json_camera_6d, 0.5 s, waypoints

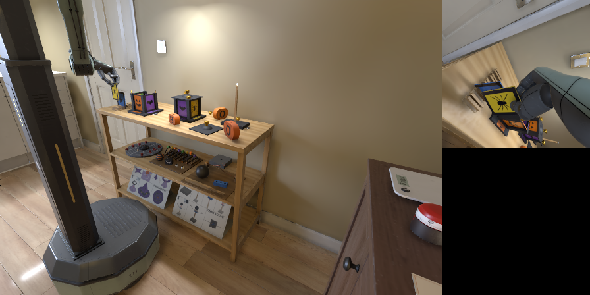R -728 -423 1435, 46 88 9, 50 -35 79, 0, tips 21 52 145, 27 70 149, 4 68 147, -13 48 80. Base. Camera 1185, 3 -91 -42
{"arm": {"position": [-0.728, -0.423, 1.435], "rotation": [-0.732, 0.322, 0.601, 0.499, -0.348, 0.794], "gripper": 0.000, "thumb": [0.021, 0.052, 0.145], "index": [0.027, 0.070, 0.149], "middle": [0.004, 0.068, 0.147], "ring": [-0.013, 0.048, 0.080]}, "base": [0.000, 0.000, 0.000]}

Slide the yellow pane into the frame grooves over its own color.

{"arm": {"position": [-0.662, -0.500, 1.402], "rotation": [-0.755, 0.327, 0.569, 0.453, -0.368, 0.812], "gripper": 0.000, "thumb": [0.025, 0.073, 0.135], "index": [0.027, 0.060, 0.145], "middle": [0.005, 0.060, 0.144], "ring": [-0.013, 0.049, 0.079]}, "base": [0.000, 0.000, 0.001]}
